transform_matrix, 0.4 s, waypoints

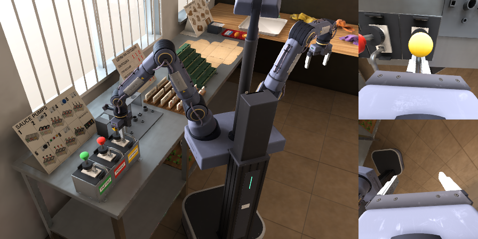R 182 -567 377, 0 0 -100, 0 -100 0, 110. L 130 552 188, 0 0 -100, 68 -73 0, 11. Base. Camera -1102 655 1232, 75 -24 -62, -30 -95 0
right matrix: 1.000 0.000 -0.001 0.182 0.000 -1.000 0.001 -0.567 -0.001 -0.001 -1.000 0.377; gripper: 0.110
left matrix: 0.732 0.681 0.002 0.130 0.681 -0.732 -0.002 0.552 0.000 0.002 -1.000 0.188; gripper: 0.011
base: 0.000 0.000 0.000

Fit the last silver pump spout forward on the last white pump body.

left matrix: 0.709 0.705 0.000 0.131 0.705 -0.709 0.001 0.552 0.001 -0.001 -1.000 0.183; gripper: 0.000
